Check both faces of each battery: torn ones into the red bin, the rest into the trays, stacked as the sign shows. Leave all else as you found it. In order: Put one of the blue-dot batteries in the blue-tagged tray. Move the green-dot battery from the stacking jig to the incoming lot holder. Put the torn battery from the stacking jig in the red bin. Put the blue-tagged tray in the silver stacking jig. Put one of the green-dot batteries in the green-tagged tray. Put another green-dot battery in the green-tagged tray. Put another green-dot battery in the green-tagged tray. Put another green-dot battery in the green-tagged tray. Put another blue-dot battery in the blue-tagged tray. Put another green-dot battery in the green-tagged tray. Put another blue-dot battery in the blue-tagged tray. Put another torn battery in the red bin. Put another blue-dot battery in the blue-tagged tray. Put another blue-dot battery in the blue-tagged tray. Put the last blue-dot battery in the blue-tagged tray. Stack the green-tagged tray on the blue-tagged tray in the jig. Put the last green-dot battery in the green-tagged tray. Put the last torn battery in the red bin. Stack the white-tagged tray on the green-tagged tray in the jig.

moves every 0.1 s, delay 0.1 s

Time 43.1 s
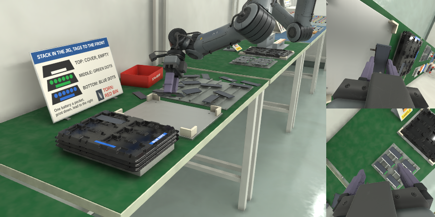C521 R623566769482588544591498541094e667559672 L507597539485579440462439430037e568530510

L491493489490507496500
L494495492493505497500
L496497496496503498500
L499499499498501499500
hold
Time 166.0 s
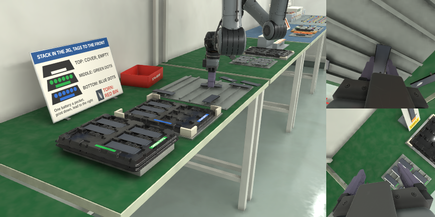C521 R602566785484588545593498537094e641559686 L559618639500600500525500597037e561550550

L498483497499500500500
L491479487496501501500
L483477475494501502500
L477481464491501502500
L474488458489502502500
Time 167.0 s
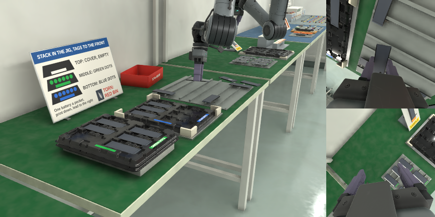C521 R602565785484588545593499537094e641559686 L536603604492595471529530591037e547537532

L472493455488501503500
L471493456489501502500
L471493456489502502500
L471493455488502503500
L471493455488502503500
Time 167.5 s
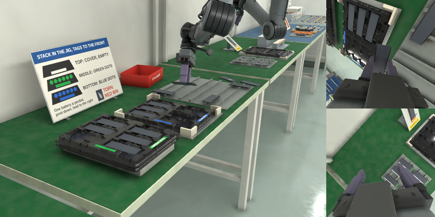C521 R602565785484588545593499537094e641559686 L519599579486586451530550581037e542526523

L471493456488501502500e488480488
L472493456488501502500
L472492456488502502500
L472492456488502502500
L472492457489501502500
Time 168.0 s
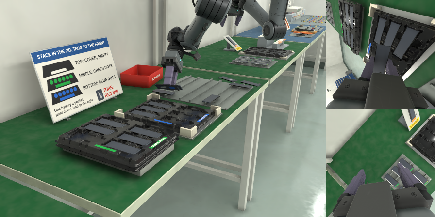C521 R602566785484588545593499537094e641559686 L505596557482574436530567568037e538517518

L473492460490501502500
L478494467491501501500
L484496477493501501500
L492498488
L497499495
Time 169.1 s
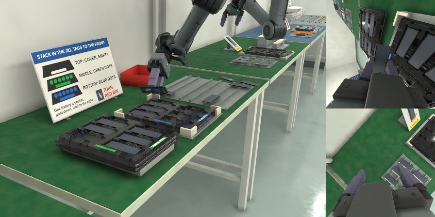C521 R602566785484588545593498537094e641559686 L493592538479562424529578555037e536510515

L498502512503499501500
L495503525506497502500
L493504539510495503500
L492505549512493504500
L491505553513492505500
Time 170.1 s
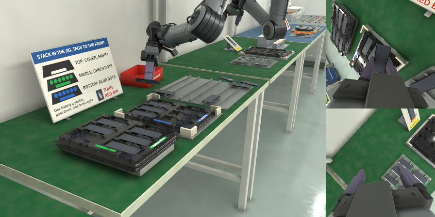C521 R602565785484588545593498537094e641559686 L486597582486584447505554584037e536534533

L490505555512491502500
L491504555513491502500
L492504555513490502500
L491505555513490501500
L490504556513490500500
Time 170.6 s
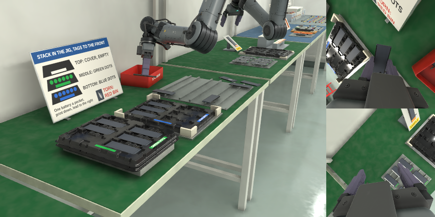C521 R602566785484588545593498537094e641559686 L481599613491594467487532594037e534548556

L491504556512490500500
L491504555512489500500
L491504555512489499500
L491503554512490499500
L491503551511490499500
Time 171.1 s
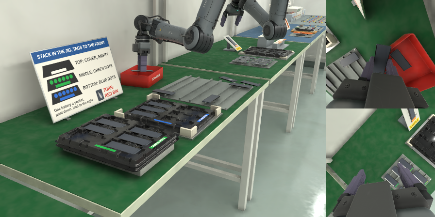C521 R602566785484588545593498537094e641559686 L476602644497599488468510594037e535555583

L494502540508492499500
L496501528506495499500
L497501514504497500500
L499501505
L499500501
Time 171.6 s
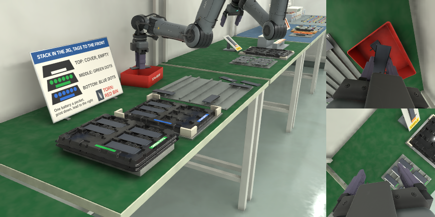C521 R602565785484588545593498537094e641559686 L473603661500600500458500591037e537554602

hold
hold
hold
L500508500
L500516500
L501522500
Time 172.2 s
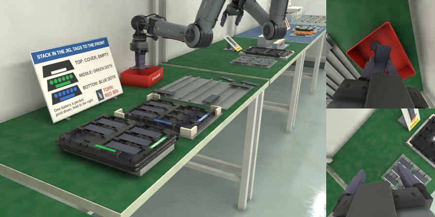C521 R602566785484588545593499537094e641559686 L473605661500600500458500591037e538554603

L501525500
L501523500500500500500
L500518500
L500513500
L500509500
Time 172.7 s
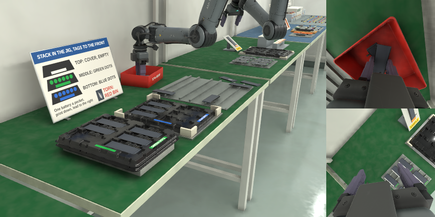C521 R602565785484588545593498537094e641559686 L473616661500600500458500591037e542554607

L500505500
L500502500500500500510
L499500500500500500507
hold
hold
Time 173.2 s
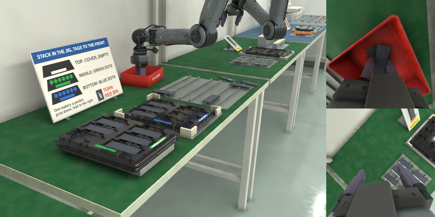C521 R602566785484588545593498537094e641559686 L473619661500600500458500591045e542554608

hold
hold
hold
hold
L501492500
L500482500
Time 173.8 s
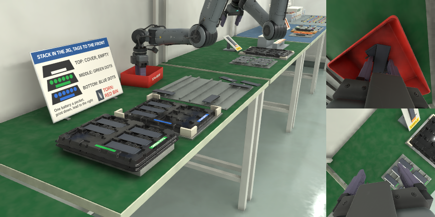C521 R602566785484588545593498537094e641559686 L473618661500600500458500591044e542554608

L499471500
L499465500
L500470500
L501480500
L501490500
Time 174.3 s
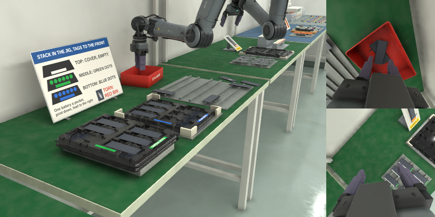C521 R602566785484588545593499537094e641559686 L473602661500600500458500591044e537554602

L500496500
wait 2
L500500500
hold
B499500500
B491498500
B476496500
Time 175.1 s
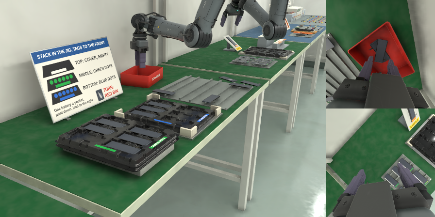C521 R602565785484588545593499537094e642559686 L473601661500600500458500591044e537554601

B462493501
B452492501
B449491500
B452492500
B462493501
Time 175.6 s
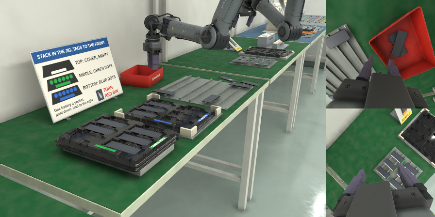C521 R623566773484588544593498537094e664559673 L494601648500600500457500591044e559554588

B476496501
hold
hold
hold
hold
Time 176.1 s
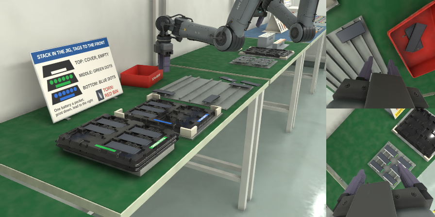C521 R630565768484588545593499537094e669559669 L501601644500600500457500590044e565554584

hold
hold
hold
L500500500500500500506
hold
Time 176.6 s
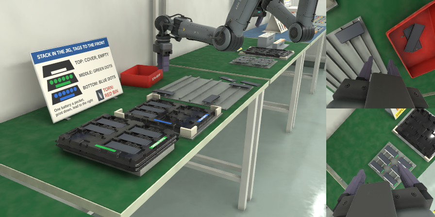C521 R630565769484588545593498537094e669559670 L501601644500600500457500590044e564554585

hold
hold
hold
hold
hold
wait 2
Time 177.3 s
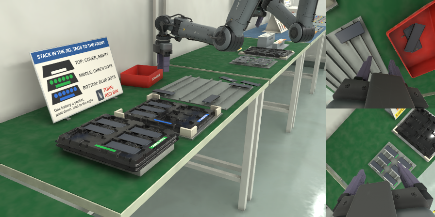C521 R630566769484588545593498537094e669559670 L501601644500600500457500590050e564554585

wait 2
L501500500500502500500
L502500500500505500500
L504501501499510501500
L507502502499515501500
L510502502498520501500
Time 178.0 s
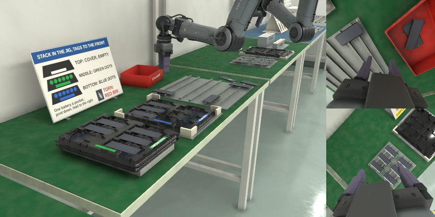C521 R630566769484588545593498537094e669559670 L503601644499600499468500595050e565554584

L512503502498524501500
L514504502498528501500e503502492
L517504503497532501500
L520504503496536501500
L523505502496540500500
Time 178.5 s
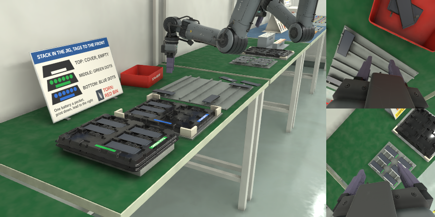C521 R630565769484588545593499537094e669559670 L512603646495600495528506596050e568556578

L526505503496543500500e508503488
L529506503496545499500e507502487
L531506503496547498500e509502487
L534506502496549498500e510502486
L538506502496551498500e510502485
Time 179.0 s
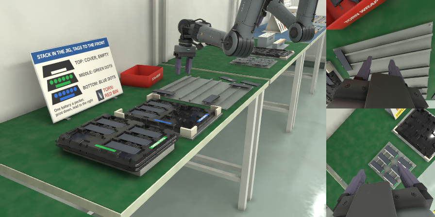C521 R630565769484588545593498537094e669559670 L526606647492599494588510546050e572557573

L540505501495552497500e511502485
L541505500495552497500e511502485
L543504499496552497500e511501485
L544504498497551496500e511500485
L544503497497549496500
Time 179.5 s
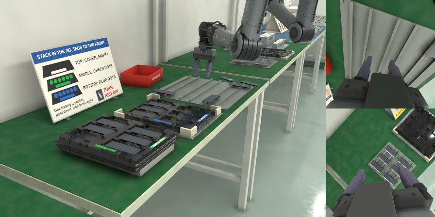C521 R630565769484588544593499537094e669559670 L550609647490599494586506449050e577558564

L543502496497548496500
L543500495498546496500e510499487
L541499495498543496500e507499487
L538499494499540496500e508499488
L536499494499537496500
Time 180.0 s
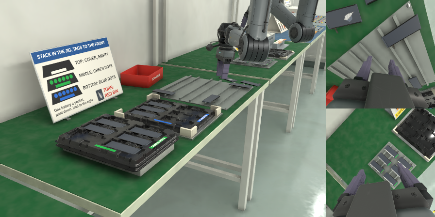C521 R630566769484588544593498537094e669559670 L575609644494600497508498400050e583557555

L533498493500533497500
L529497493500529497500e507498490
L525497494500525497500e505498492
L520498496501520498500e505499494
L516498496501515498500e504499495
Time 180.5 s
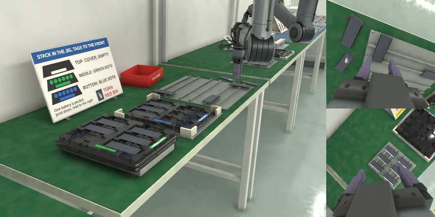C521 R630565769484588545593498537094e669559670 L590608640498600499459499409050e586556551

L511498497500511498500
L506499499500506499500
hold
hold
hold
L500507500500500500500
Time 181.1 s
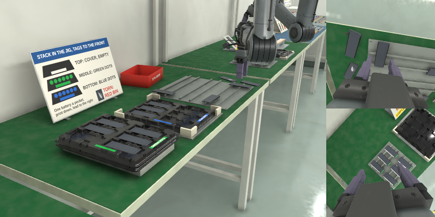C521 R630565769484588545593498537094e669559670 L594607639500600500446500416050e588556549

L500515499500501500500
L499519499
L499519499500501500500
L500515500
L500510500
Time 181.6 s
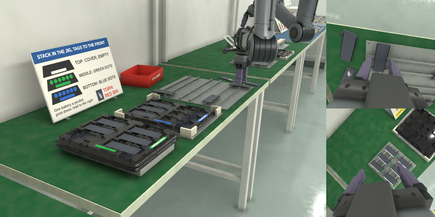C521 R630566769484588545593498537094e669559670 L594616639500600500445500417050e588556549

L500506500
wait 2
L500500500500500500460
L500500500500500500460
L500500500500500500460
hold
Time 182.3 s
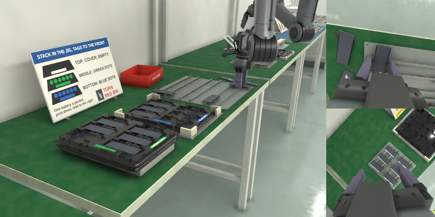C521 R630566769484588545593498537094e669559670 L594618639500600500445500417050e588556549

L500500500500500500460
L500500500500500500490
L500500500500500500490
L500500500500500500490
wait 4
L499491500
L498482497499499500500
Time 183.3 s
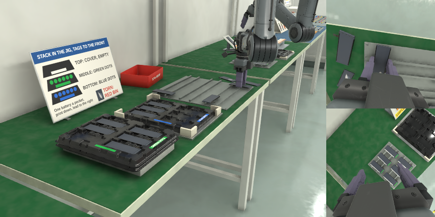C521 R630566769484588545593498537094e669559670 L594617639500600500445500417037e588556549

L491479486497495501500
L483478474495491501500
L476482463493488502500
L473489457492486503500
L471493456491485503500e491489474
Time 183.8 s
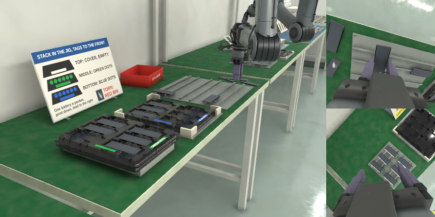C521 R630566769484588544593499537094e669559670 L585607626498600492458492409037e588554542

L471494456491485504500e491488475
L470495455491485505500e492487475
L471495454491485505500e492486475
L471495455492486505500
L470495456492486506500
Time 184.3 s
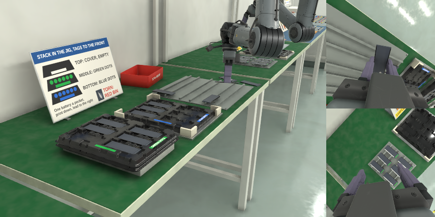C521 R630566769484588544593499537094e669559670 L567603599495596473490473404037e584545524

L470495456492486507500
L471495455491486507500
L471494455491486507500
L471494456492486508500e490482480
L471494455492486509500
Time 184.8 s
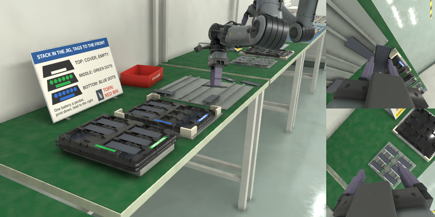C521 R630566769484588544593499537094e669559670 L550600574492590457520460411037e581536513

L470494455492487509500
L471494456492487509500
L471494456493487510500
L471494456493488511500
L471494455492488511500e491483488
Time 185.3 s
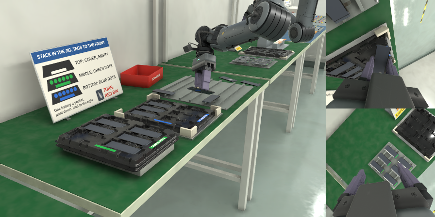C521 R630565769484588544593499537094e669559670 L534597549489581443550455426037e578526504

L471494456492488511500e491485490
L472494459493489510500e494487492
L478495467495492509500e495490494
L485496476496495507500e496492495
L492498486497497504500e497496498
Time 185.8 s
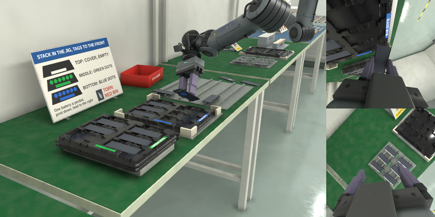C521 R630566768484588544593499537094e669559670 L521594530487573433569458441037e576521501

L496499495e498498500
L499500499e499500500
hold
hold
hold
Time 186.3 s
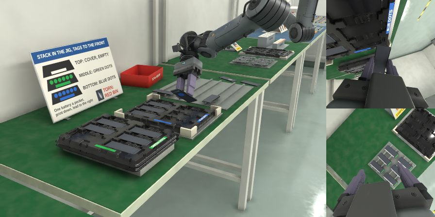C521 R630566769484588545593498537094e669559670 L519594527486571431571458443037e575520500

L499502500502497502500
L498504499504494505500
L496507499506491507500
L495509499508489508500
L495509499509488509500
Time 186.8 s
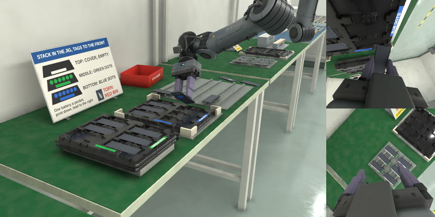C521 R630566769484588545593499537094e669559670 L518597527488576436581471450037e581525503

L495509498509487510500
L495509498509487509500
L495508499508486509500
L496507500508486509500
L496507499509486508500
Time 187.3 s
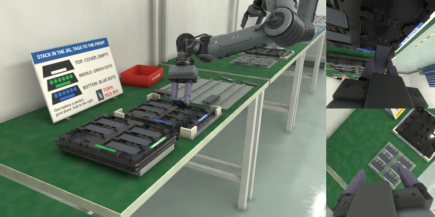C521 R630565769484588545593499537094e669559670 L515602526490584447595493470037e593535511

L497507499509485507500
L497506500508485507500
L497505500508485507500
L498505499508485506500
L498504500508485505500
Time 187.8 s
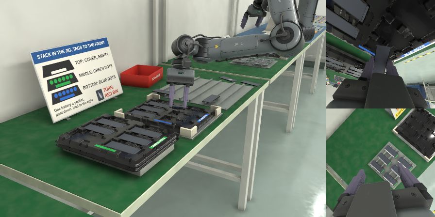C521 R630566769484588545593498537094e669559670 L514605526492591460600508499037e601547527

L498503500508485505500
L498503500508484505500
L499503500507484504500
L499503500507484504500
L499502500508484503500
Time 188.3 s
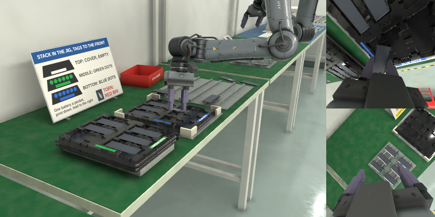C521 R630565769484588545593498537094e669559670 L513607526494595471595514528037e602552540

L499502501508483503500
L499502500507483502500e488505515
L499502500507483502500
L498502500507483502500
L499503500507484501500
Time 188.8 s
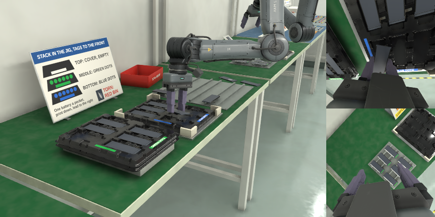C521 R630566769484588545593498537094e669559670 L512608526497599485578512562037e596557552

L499502500507484500500
L499502500507483500500
L499502500507484500500e487501502
L500502500506487499500
L499500500504491499500
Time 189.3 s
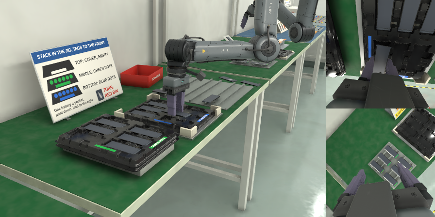C521 R630566769484588545593499537094e669559670 L512609526500600498556502583037e590557555

L500500500502495500500
hold
L500500500500499500500
hold
hold
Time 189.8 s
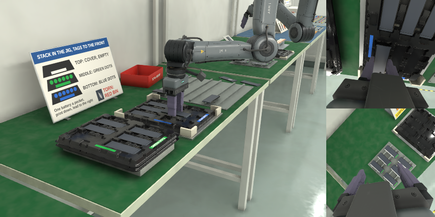C521 R630565769484588545593498537094e669559670 L512609526500600500551500586037e589557555

hold
L500505500
L499509500
L499510501
L500509501
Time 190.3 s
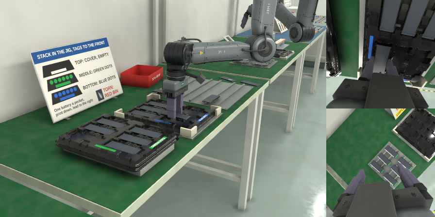C521 R630565769484588545593498537094e669559670 L512613526500600500551500586037e587558558

L501508500
L500506500
L500504500
L500502500500500500510
L500500499500500500507
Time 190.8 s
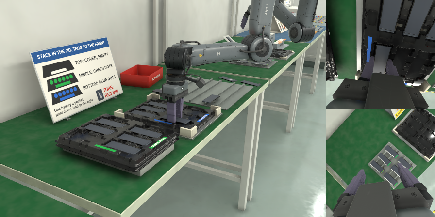C521 R630565769484588545593498537094e669559670 L512616526500600500551500586037e586558562

hold
hold
hold
hold
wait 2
L500494500
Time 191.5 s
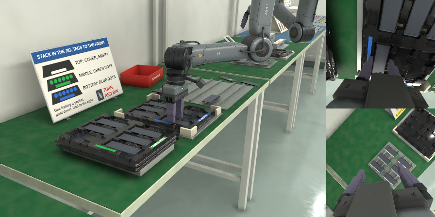C521 R630566769484588545593498537094e669559670 L512615526500600500551500586044e586558562

L500488500
L500487500
L500488500
L500492500
L500497500
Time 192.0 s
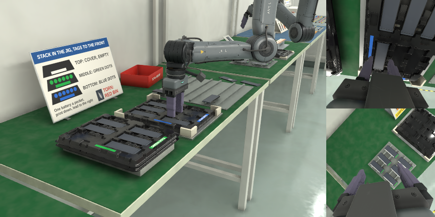C521 R630566769484588544593499537094e669559670 L512609526500600500551500586044e589557555

hold
hold
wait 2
B491498500
B476496500
B461494500
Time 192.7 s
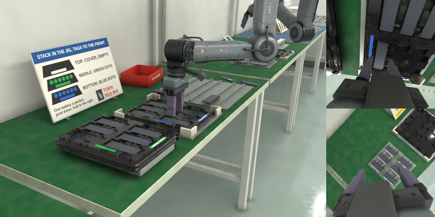C521 R633565767483588545593499537094e673559667 L514609525499600500551500586044e593557553

B453492500
B452491500
B459493500
B472495500
B489498500
